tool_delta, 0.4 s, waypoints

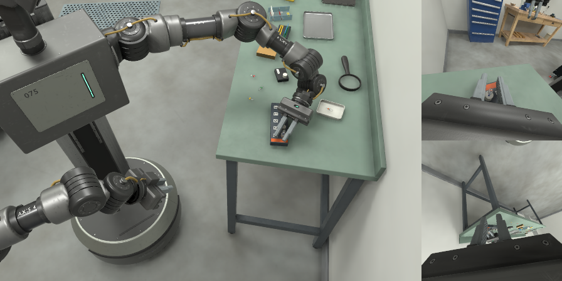R -172 861 460, 42 76 49, -69 -8 72, 20. L 190 944 682, -54 42 -73, -81 0 59, 22. Camera 1811, -4 81 58, 100 5 0

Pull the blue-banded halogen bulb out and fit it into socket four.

R500500500 L519500481500500500540
